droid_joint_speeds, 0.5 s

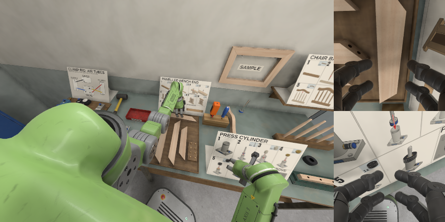R joints -10 -35 52 113 126 134 -131, 425 -153 170, 41 0 -91, 0 -100 0, 15, tips 18 -16 147, 18 16 146, -18 16 146, -18 -16 146. L joints 16 38 20 38 154 116 -31, 651 302 77, 8 -19 -98, 93 38 0, 49, tips 18 33 147, 18 -33 146, -18 -33 146, -18 33 146. Torso joints 757. Base. Head 36 49. Camera 96 46 782, 54 39 -75, 58 -81 0

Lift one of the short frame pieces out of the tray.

[0.00, 0.00, 0.00, 0.01, 0.00, 0.00, 0.00, 0.87, 0.000, 0.000, 0.000, 0.000, 0.000, 0.000, 0.000, 0.000, 0.000, 0.000, 0.000, 0.000, 0.00, 0.00, 0.00, 0.00, 0.00, 0.00, 0.00, 0.61, 0.000, 0.000, 0.000, 0.000, 0.000, 0.000, 0.000, 0.000, 0.000, 0.000, 0.000, 0.000, 0.000, 0.000, 0.000, 0.000, 0.00, 0.00]
